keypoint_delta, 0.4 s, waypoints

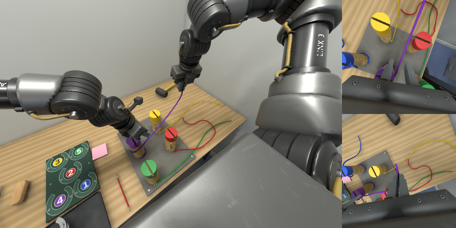R 47 313 442, -11 96 25, 92 0 40, 5. L -115 419 274, 29 91 29, 71 0 -70, 29. Base. Camera 1427, 0 74 67, 100 0 0

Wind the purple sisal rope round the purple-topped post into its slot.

R501500501504499505496499501 L500502501501500499501500500 B500500500
